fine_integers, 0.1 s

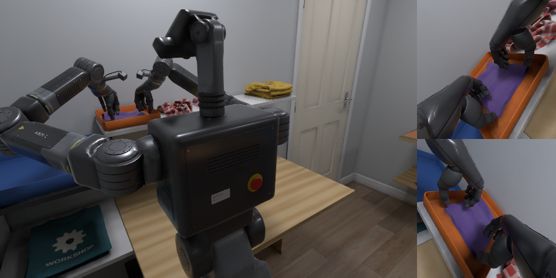R 531 18 1270, 9 4 -99, 90 43 10, 40, tips 15 20 124, 21 74 126, 4 74 125, -13 75 122, -27 77 109. L 530 148 1270, 9 -4 -100, -90 42 -10, 40, tips 15 -19 125, 21 -74 125, 4 -75 125, -13 -75 122, -28 -77 109. Base. Camera -474 283 1493, 81 -47 -35, -51 -86 -5
53075,1814,126974,16432,26058,1293,3976,1474,1956,12429,2103,7435,12560,389,7431,12532,-1267,7490,12171,-2737,7672,10936,53000,14769,127050,-16597,25988,-1284,3991,1457,-1943,12460,2109,-7414,12546,402,-7454,12540,-1257,-7461,12160,-2776,-7691,10926,0,0,0

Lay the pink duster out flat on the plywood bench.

52897,1668,128544,16077,26215,1661,4002,1488,1931,12430,2099,7441,12558,392,7438,12528,-1264,7497,12167,-2736,7690,10935,52888,14991,128513,-16241,26058,-1609,3992,1472,-1960,12461,2105,-7407,12542,408,-7389,12531,-1253,-7454,12153,-2760,-7641,10933,6,-1,0
